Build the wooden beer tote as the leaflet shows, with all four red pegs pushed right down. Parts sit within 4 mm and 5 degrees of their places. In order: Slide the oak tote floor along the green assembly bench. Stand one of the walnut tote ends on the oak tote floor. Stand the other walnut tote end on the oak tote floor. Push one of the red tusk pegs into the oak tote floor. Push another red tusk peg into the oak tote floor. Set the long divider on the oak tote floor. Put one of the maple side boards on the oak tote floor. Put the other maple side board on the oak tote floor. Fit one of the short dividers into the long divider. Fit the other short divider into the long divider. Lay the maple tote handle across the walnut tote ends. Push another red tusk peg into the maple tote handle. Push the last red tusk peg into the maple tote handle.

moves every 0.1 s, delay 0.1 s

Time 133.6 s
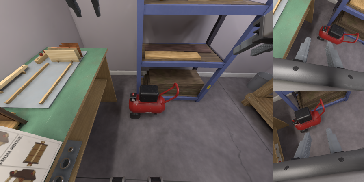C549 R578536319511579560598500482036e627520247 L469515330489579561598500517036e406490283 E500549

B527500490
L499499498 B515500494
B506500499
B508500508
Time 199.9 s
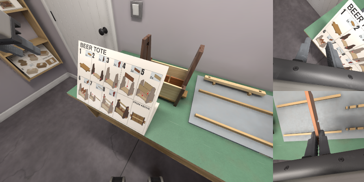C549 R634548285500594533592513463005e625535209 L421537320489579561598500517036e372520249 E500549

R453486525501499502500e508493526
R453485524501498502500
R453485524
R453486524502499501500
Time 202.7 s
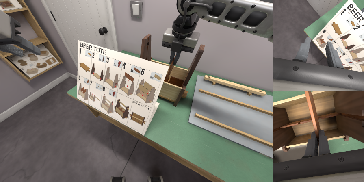C549 R541564345508599515588500452005e594519295 L421537320489579561598500517036e371520249 E500549

hold
R500500500
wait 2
R500501500500501499500
R500504500
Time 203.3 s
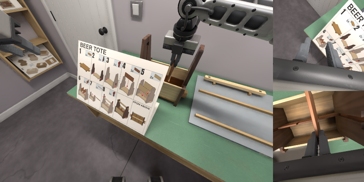C549 R542565345508599515588500452005e595520294 L421537320489579561598500517036e372520249 E500549

R500506501
R500507500
R500508500
R500510500
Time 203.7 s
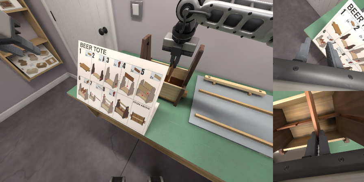C549 R541568345509598515587499451005e595521295 L421537320489579561598500517036e372520249 E500549

R500510500501500500500
R500509500
R500507500
R500505500
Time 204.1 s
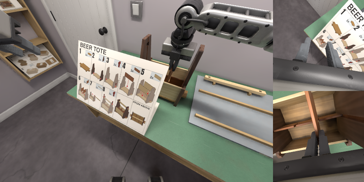C549 R541572345509598516587500451005e595522295 L421537320489579561598500517036e372520249 E500549

hold
hold
hold
R500505500
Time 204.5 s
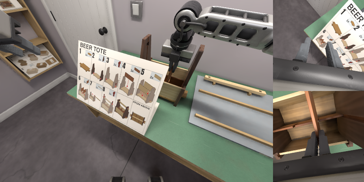C549 R541573345509598516587500451005e595523295 L421537320489579561598500517036e372520249 E500549

R500511500
R500517500
R500519500
R500518499
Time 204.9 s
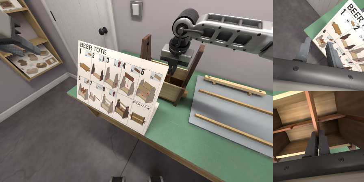C549 R541580345509598516587500451005e595526295 L421537320489579561598500517036e372520249 E500549

R500515500
R500514500
R500514500
R500515500
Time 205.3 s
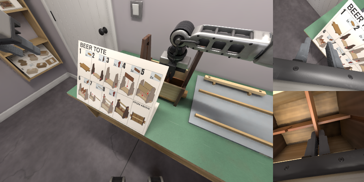C549 R541586345509598516587500451005e595529295 L421537320489579561598500517036e372520249 E500549

R500515500
R500511500
R500507500
R500503500
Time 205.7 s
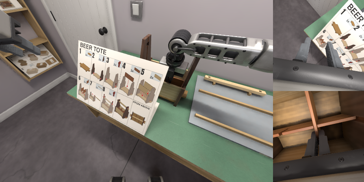C549 R541591345509598516587500451005e595531295 L421537320489579561598500517036e372520249 E500549

hold
hold
R500502500500500500519
hold
hold
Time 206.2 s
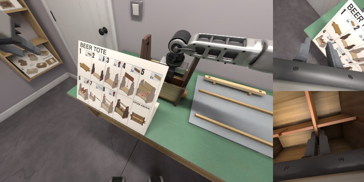C549 R542591345509598515587500451024e595532295 L421537320489579561598500517036e372520249 E500549

hold
hold
R500499500
R500495500
R500487500
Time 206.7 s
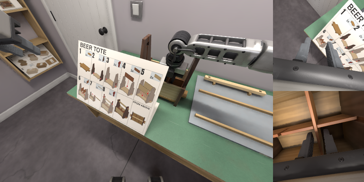C549 R542591345509598516587500451024e595532295 L421537320489579561598500517036e372520249 E500549

R500477500
R500469499
R500464498499500499500e499480500
R500461498499500498500
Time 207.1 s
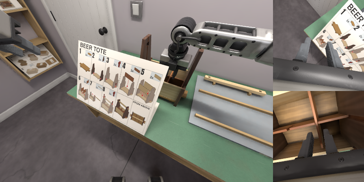C549 R541578345509598515587499451024e595525295 L421537320489579561598500517036e372520249 E500549

R500457497500499497500
R500452496500499497500
R500447495499499496500
R500446495499499496500e489461497
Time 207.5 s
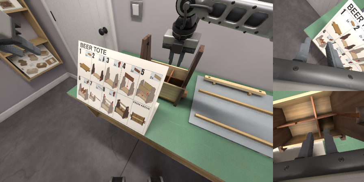C549 R542557343514598515588495452024e593515295 L421537320489579561598500517036e371520249 E500549

R502448494499499496500e491452490
R506453493499499497500e493455486
R513464490500499497500e502465482
R523479487e514480480
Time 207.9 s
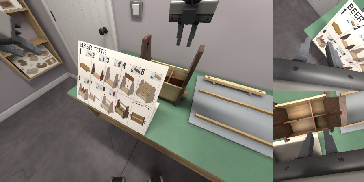C549 R544537340519597515588490454024e591497289 L421537320489579561598500517036e372520249 E500549

R533495484501500499500e528497478
R542507481502500500500e537509475
R546513479502500500500
R547515478502500500500
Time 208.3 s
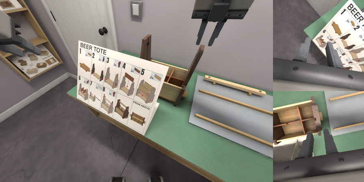C549 R561538332519597517588491454024e606499277 L421537320490579561598500517036e372520249 E500549

R547516478
R547516478502500499500
R548516477502500499500
R548516477502500500500
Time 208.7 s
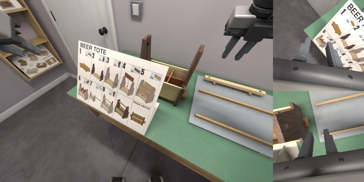C549 R579544323519596520588492454024e618507265 L421537320490579561598500517036e372520249 E500549

R547516478
R546515478502500499500
R547515478502500499500
R547515478502501500500
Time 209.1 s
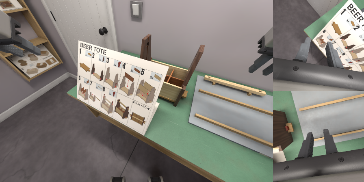C549 R600551313519595524588493454024e628520246 L421537320490579561598500517036e372520249 E500549

R547516478502501500500
R547516478502500499500
R548515478502500499500e496527462
R548515478502500500500e493526466
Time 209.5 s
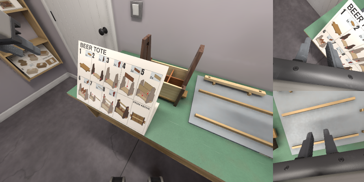C549 R624559302520594527588495453024e629536223 L421537320490579561598500517036e372520249 E500549

R547515478502500500500e492521469
R547516478502500499500e491517474
R547516478502500499500e491515478
R547515478502500500500e491513481
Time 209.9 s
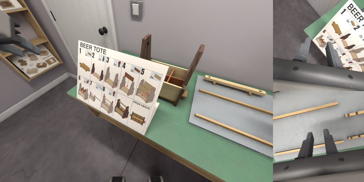C549 R644566292519594530588497453024e625544211 L421537320490579561598500517036e372520249 E500549

R547515477502500500500e492511484
R547515478502500499500e494508489
R547515478502501499500e495507492
R547516478502501499500
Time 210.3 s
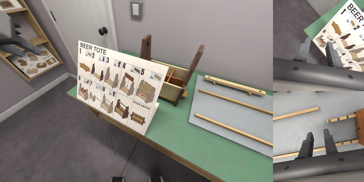C549 R663572283519593532588498453024e622548206 L421537320490579561598500517036e372520249 E500549

R547516478502500499500
R547515478502500499500e502499504
R544514480502500500500e503499508
R539512483502500500500e504497510
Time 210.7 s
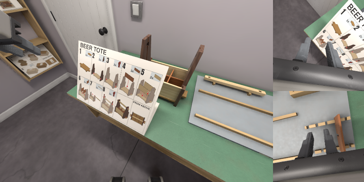C549 R685580272519592535588500453024e622548207 L421537320490579561598500517036e372520249 E500549

R531509487502500499500
R520505492
R510502497
R504501499
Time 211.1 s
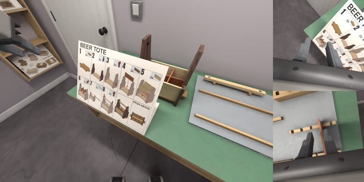C549 R695583268519591537588500453024e624546210 L421537320490579561598500517036e372520249 E500549

R501500500
hold
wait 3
R501500501
hold
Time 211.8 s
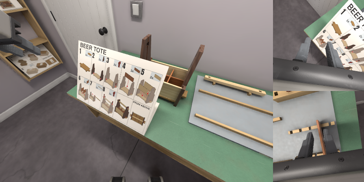C549 R695583268520591537588500453024e624546210 L421537320489579561598500517036e372520249 E500549

hold
hold
R500504500
R500510500
R500519500
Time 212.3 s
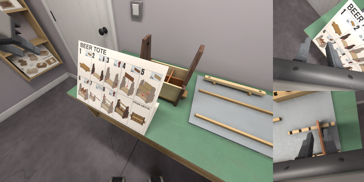C549 R696585268520591537588500453024e624546210 L421537320489579561598500517036e372520249 E500549

R499524500501500500500
R500524500e497510500
R500520500
R500512500
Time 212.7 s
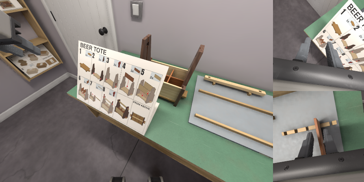C549 R696594268520590538588500453024e623549210 L421537320489579561598500517036e372520249 E500549

R500506500
R500501500
hold
R500500500500500500476
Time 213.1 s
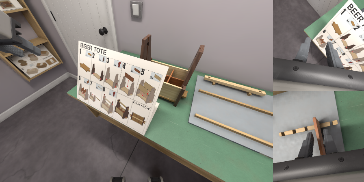C549 R695596268520590538588500453024e623550210 L421537320489579561598500517036e372520249 E500549

hold
R500500500
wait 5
R500499500
R500496500
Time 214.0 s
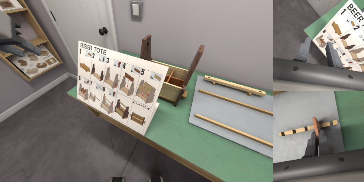C549 R695596268520590538588500453005e623550210 L421537320489579561598500517036e372520249 E500549

R500491500
R500483500
R500476500
R498473501e502495501
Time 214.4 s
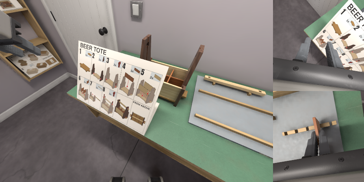C549 R696589268520590538588500453005e623548210 L421537320489579561598500517036e372520249 E500549

R496474503
R489477507
R480481512500500501500
R471483518500501502500
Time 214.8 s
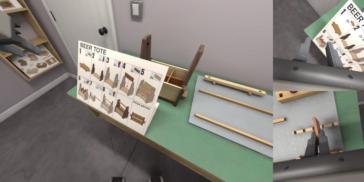C549 R692580270520590538588500453005e624546209 L421537320489579561598500517036e371520249 E500549

R463482524e498503496
R459480526500501502500e499504500
R457480527501501502500
R457480527501501502500
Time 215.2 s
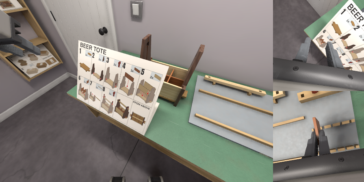C549 R676571280519591537587502451005e623547207 L421537320489579561598500517036e372520249 E500549

R457480527500501503500
R457480528500501503500e505494511
R456480528501501502500e506494516
R457480527501501502500e507490518
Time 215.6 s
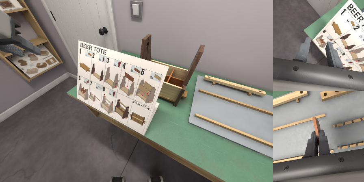C549 R657563292517591538586505449005e624545210 L421537320489579561598500517036e372520249 E500549

R457480527500501502500e507488519
R457479527500501502500
R457479527500501502500
R457481527500501502500
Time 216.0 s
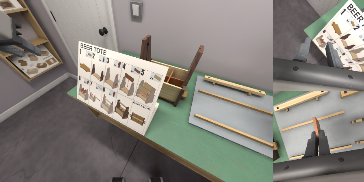C549 R638554304516591538585507448005e627540219 L421537320489579561598500517036e371520249 E500549

R457480527501502502500
R457479527501502502500
R457479527501501502500
R457480527501501502500
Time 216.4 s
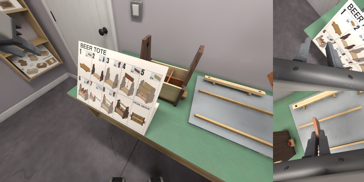C549 R617544318514591538583510446005e629527236 L421537320489579561598500517036e371520249 E500549

R457480527500501502500
R457479527500501502500
R457479527501501502500e486471536
R457480527501501502500
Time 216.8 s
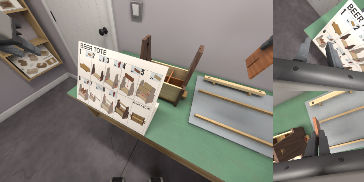C549 R598535330512592538582512444005e625514253 L421537320489579561598500517036e372520249 E500549

R458479527501501502500
R457480527501501502500
R457480527501501502500
R458484526
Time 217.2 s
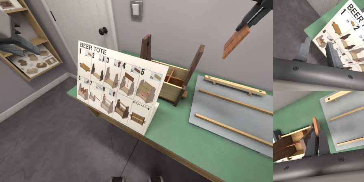C549 R579526342511592539580515443005e615503268 L421537320489579561598500517036e372520249 E500549

R459490525
R462502522500500499500e473487524
R464514519500499498500
R466527517500497497500
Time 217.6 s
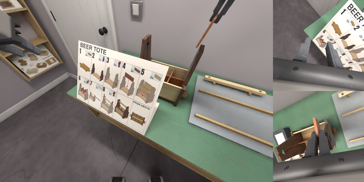C549 R564525351512592538581514442005e605498278 L421537320489579561598500517036e372520249 E500549

R468537515499496495500
R469541514499496495500
R469541514499496495500
R470539514499496495500
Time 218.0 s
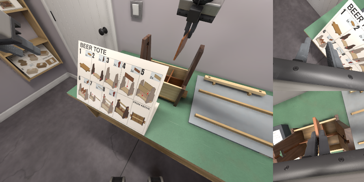C549 R549541358516591538584507447005e595500288 L421537320489579561598500517036e372520249 E500549

R472537513499497496500
R477532510499497497500
R481526509499498497500
R484522508500499498500
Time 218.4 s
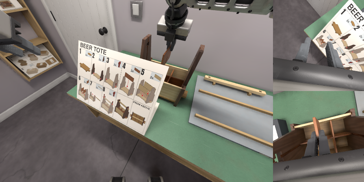C549 R538556363520591537587501451005e584505296 L421537320489579561598500517036e372520249 E500549

R486519507
R491514504
R495509503
R497504502
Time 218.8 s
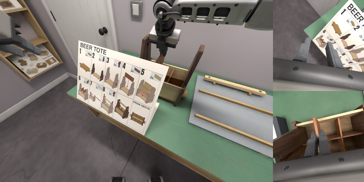C549 R533564366521591537587500451005e578510300 L421537320489579561598500517036e372520249 E500549

hold
hold
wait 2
R501502500
R501505500
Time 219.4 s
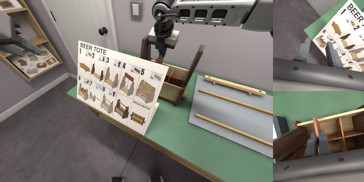C549 R532565366521591537587500451005e577510301 L421537320489579561598500517036e372520249 E500549

R501508500
R500510500
R500511500e499502501
R499512500e498501501
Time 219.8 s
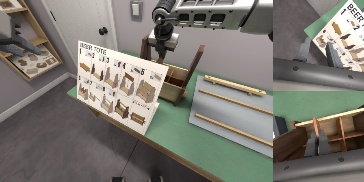C549 R533569366521591537587500451005e577511301 L421537320489579561598500517036e372520249 E500549

R499509500
R500506500
R500503500
hold
